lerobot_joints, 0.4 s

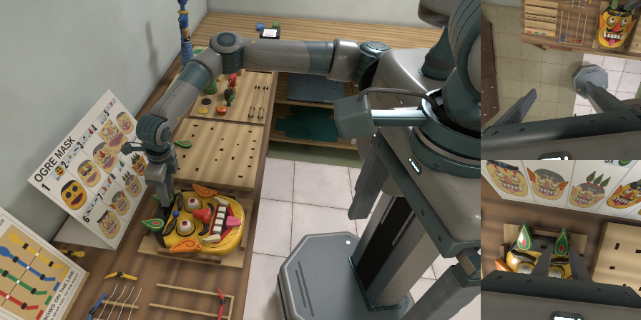R joints 93 14 -107 73 -82 75 -108, 702 -57 35, 0 1 -100, -26 -97 -1, 38. L joints 7 130 20 107 137 -99 27, 376 436 468, 0 0 -100, 0 -100 0, 128. Torso joints 671. Base. Camera 564 604 795, -9 -73 -68, -99 11 2
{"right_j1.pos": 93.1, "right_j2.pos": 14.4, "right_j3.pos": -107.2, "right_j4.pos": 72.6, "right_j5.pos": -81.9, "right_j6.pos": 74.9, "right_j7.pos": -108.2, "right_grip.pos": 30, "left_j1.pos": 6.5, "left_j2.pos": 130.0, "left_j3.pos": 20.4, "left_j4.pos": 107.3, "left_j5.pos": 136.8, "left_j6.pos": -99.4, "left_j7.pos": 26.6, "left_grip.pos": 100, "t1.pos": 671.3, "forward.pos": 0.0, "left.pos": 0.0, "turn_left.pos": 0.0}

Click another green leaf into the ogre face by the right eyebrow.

{"right_j1.pos": 92.6, "right_j2.pos": 14.2, "right_j3.pos": -107.4, "right_j4.pos": 72.3, "right_j5.pos": -82.2, "right_j6.pos": 74.7, "right_j7.pos": -108.7, "right_grip.pos": 42, "left_j1.pos": 6.5, "left_j2.pos": 130.0, "left_j3.pos": 20.4, "left_j4.pos": 107.3, "left_j5.pos": 136.8, "left_j6.pos": -99.4, "left_j7.pos": 26.6, "left_grip.pos": 100, "t1.pos": 671.3, "forward.pos": -0.1, "left.pos": -0.1, "turn_left.pos": 0.0}
